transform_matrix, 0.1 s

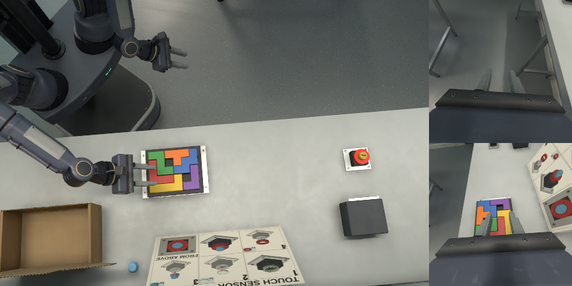R 615 -165 162, 59 51 -63, 65 -76 0, 37. L 432 228 80, 57 51 -65, 67 -74 0, 37. Base. Camera 877 -195 1309, -14 19 -97, 81 59 0
right matrix: 0.479 0.652 0.588 0.615 0.411 -0.758 0.506 -0.165 0.776 -0.001 -0.631 0.162; gripper: 0.037
left matrix: 0.480 0.671 0.565 0.432 0.434 -0.741 0.512 0.228 0.763 -0.001 -0.647 0.080; gripper: 0.037
base: 0.000 0.000 0.000

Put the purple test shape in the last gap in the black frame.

right matrix: 0.480 0.655 0.584 0.603 0.413 -0.756 0.508 -0.170 0.774 -0.003 -0.634 0.172
left matrix: 0.480 0.671 0.565 0.433 0.433 -0.742 0.512 0.228 0.763 -0.001 -0.647 0.080
